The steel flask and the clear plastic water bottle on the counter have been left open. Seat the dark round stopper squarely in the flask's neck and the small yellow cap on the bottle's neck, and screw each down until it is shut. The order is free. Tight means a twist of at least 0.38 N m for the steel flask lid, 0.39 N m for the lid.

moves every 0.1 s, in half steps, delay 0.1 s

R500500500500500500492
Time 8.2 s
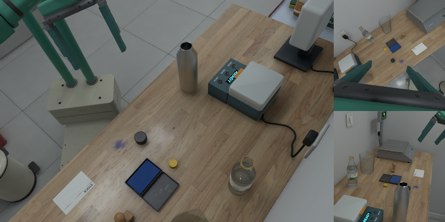C557 R441629371528589463404524485128e402614479

R502520496505492497500
R505550490512480492487
R509582480515468486500
R512604475512460482487
R512616471503458486500
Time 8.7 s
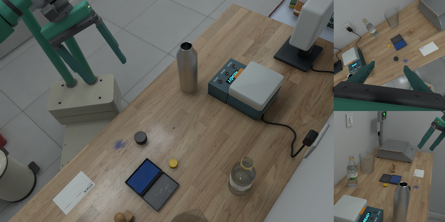C557 R442642368540589476410532470094e403611477

R509620466489460490487
R508622464481462496500
R508622461477464501493
R514618462482466516500
R521612467491466537500
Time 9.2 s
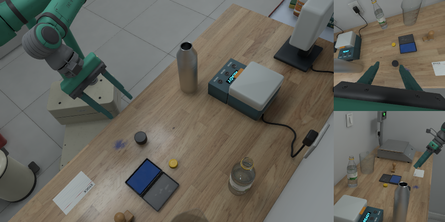C557 R445674359550585482428530437074e412621469

R524592475501470549500
R523566485510478553500
R520546490514482551500
R516540492514484543500
R511538495511488531500
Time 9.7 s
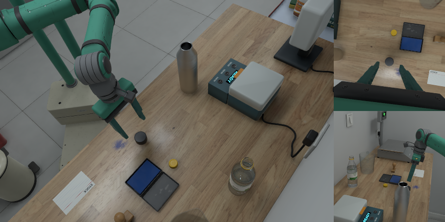C557 R451694354512599495438504422074e423632453

R508540497506492517500
R504530499
R502514499501498502500
hold
hold
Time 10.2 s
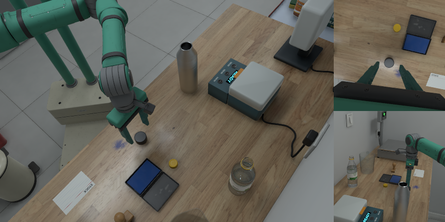C557 R453702353500600500442500418074e427636446

R500502500499500498496
R499522503
R499542503500500500495
R499550503e498536501
R499546498
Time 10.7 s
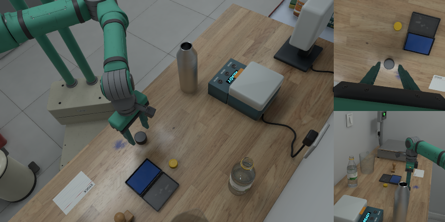C557 R452708353500600500442500418065e427639446

R500536500
R501526502
hold
R500504500500500500497
R499500498
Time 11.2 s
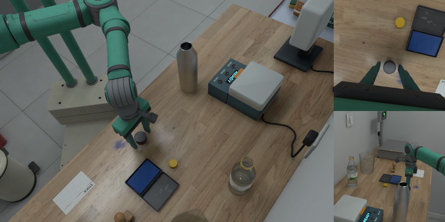C557 R452715354500600500442500418065e426645447

R499500498500500500460
R499500498500500500460
R500500500500500500490
R499500503500500500490
R500500500500500500490
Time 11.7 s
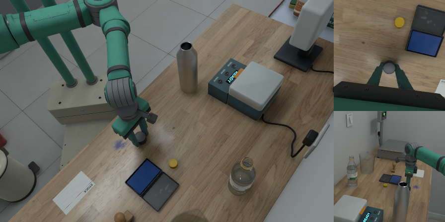C557 R452715354500600500442500418042e426645447

hold
hold
hold
hold
hold
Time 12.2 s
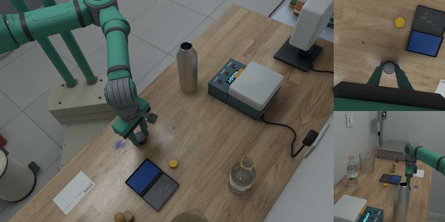C557 R452715353500600500442500418042e426645447

R500470500
R502436503500498500500
R513412516500482500500
R525406531500464500500
R540410550500448500500
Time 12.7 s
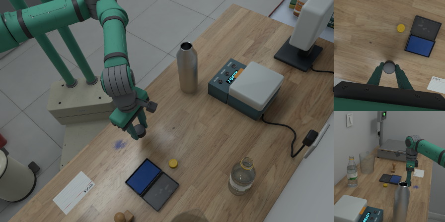C557 R454701356500600500450500414042e426638448

R548420562500436500500
R553426571501432502500
R556428571500432500500e482462528
R556428568502432499500
R554430568502432499500e479436519
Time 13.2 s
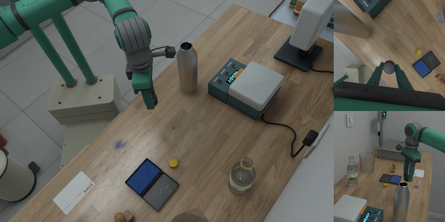C557 R468680373500600499507499400042e421625456

R555428569500432500500e477418515
R556428568500432500500e478428510
R557428570502432499500
R555430569502434499500
R554432572502434499500
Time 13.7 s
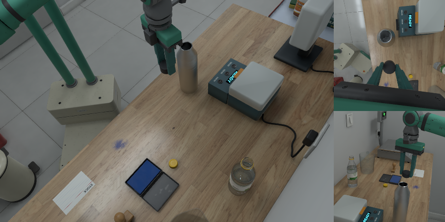C557 R482661391500600500565500424042e416609459

R554434568502436499500
R549442561502442499500
R541458552500452500500
R527486535500468500500
R515512519502484499500
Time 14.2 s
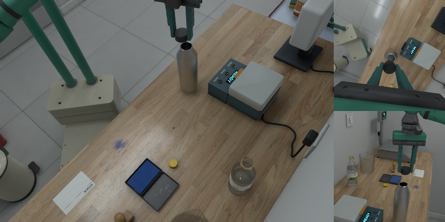C557 R495646407500600499594500467042e415599456

R505520508502494499500
R501514502
R500506500
hold
hold
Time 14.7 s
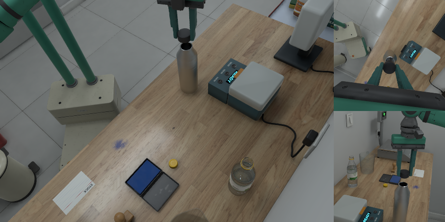C557 R496650408500600500596500471042e415600457

hold
R499500503
R499500496
hold
R500498488
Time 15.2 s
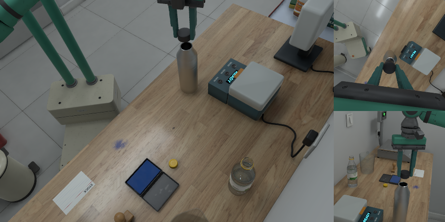C557 R496650409500600500596500471042e415600457

R499500491
hold
R499500503
R499498503
hold
